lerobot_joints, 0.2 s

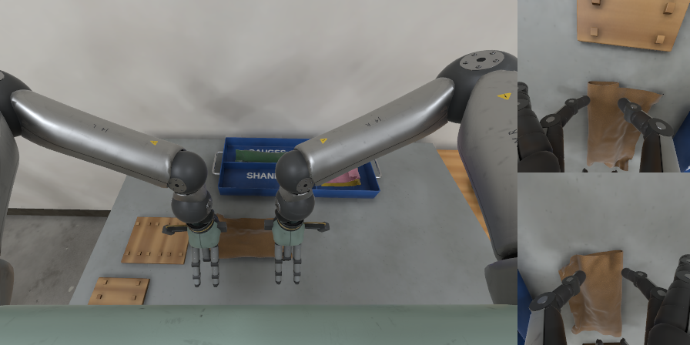R joints 94 18 -118 127 -66 -12 16, 331 -71 49, -1 0 -100, -100 -1 1, 53, tips 0 -36 145, 23 103 129, 0 34 147, -23 102 130. L joints 93 29 -119 132 -67 -15 9, 325 131 46, -2 0 -100, 100 1 -2, 41, tips 0 30 145, 23 -103 129, 0 -28 147, -23 -103 129. Torso joints 811. Base. Head 0 54. Camera 128 1 667, 58 0 -81, 0 -100 0
{"right_j1.pos": 94.2, "right_j2.pos": 17.6, "right_j3.pos": -117.5, "right_j4.pos": 127.3, "right_j5.pos": -66.3, "right_j6.pos": -11.8, "right_j7.pos": 15.6, "right_grip.pos": 42, "right_thumb_x.pos": 0.0, "right_thumb_y.pos": -36.4, "right_thumb_z.pos": 144.9, "right_index_x.pos": 23.0, "right_index_y.pos": 102.6, "right_index_z.pos": 129.2, "right_middle_x.pos": 0.0, "right_middle_y.pos": 34.3, "right_middle_z.pos": 146.6, "right_ring_x.pos": -23.0, "right_ring_y.pos": 102.1, "right_ring_z.pos": 129.7, "left_j1.pos": 93.2, "left_j2.pos": 29.5, "left_j3.pos": -119.0, "left_j4.pos": 132.3, "left_j5.pos": -67.1, "left_j6.pos": -14.9, "left_j7.pos": 9.1, "left_grip.pos": 32, "left_thumb_x.pos": 0.0, "left_thumb_y.pos": 30.4, "left_thumb_z.pos": 145.2, "left_index_x.pos": 23.0, "left_index_y.pos": -102.6, "left_index_z.pos": 128.9, "left_middle_x.pos": 0.0, "left_middle_y.pos": -28.2, "left_middle_z.pos": 147.2, "left_ring_x.pos": -23.0, "left_ring_y.pos": -102.6, "left_ring_z.pos": 129.2, "t1.pos": 811.0, "forward.pos": 0.0, "left.pos": 0.0, "turn_left.pos": 0.0, "pan.pos": 0.0, "tilt.pos": 54.4}

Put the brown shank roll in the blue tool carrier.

{"right_j1.pos": 93.2, "right_j2.pos": 17.8, "right_j3.pos": -118.3, "right_j4.pos": 126.2, "right_j5.pos": -65.8, "right_j6.pos": -12.7, "right_j7.pos": 14.2, "right_grip.pos": 41, "right_thumb_x.pos": 0.0, "right_thumb_y.pos": -36.1, "right_thumb_z.pos": 145.0, "right_index_x.pos": 23.0, "right_index_y.pos": 102.4, "right_index_z.pos": 129.6, "right_middle_x.pos": 0.0, "right_middle_y.pos": 33.3, "right_middle_z.pos": 146.6, "right_ring_x.pos": -23.0, "right_ring_y.pos": 102.3, "right_ring_z.pos": 129.4, "left_j1.pos": 92.1, "left_j2.pos": 29.1, "left_j3.pos": -119.5, "left_j4.pos": 130.8, "left_j5.pos": -66.5, "left_j6.pos": -15.8, "left_j7.pos": 8.1, "left_grip.pos": 33, "left_thumb_x.pos": 0.0, "left_thumb_y.pos": 29.8, "left_thumb_z.pos": 145.2, "left_index_x.pos": 23.0, "left_index_y.pos": -102.9, "left_index_z.pos": 128.6, "left_middle_x.pos": 0.0, "left_middle_y.pos": -28.3, "left_middle_z.pos": 147.1, "left_ring_x.pos": -23.0, "left_ring_y.pos": -102.5, "left_ring_z.pos": 129.3, "t1.pos": 810.9, "forward.pos": 0.0, "left.pos": 0.0, "turn_left.pos": 0.0, "pan.pos": -0.2, "tilt.pos": 54.4}
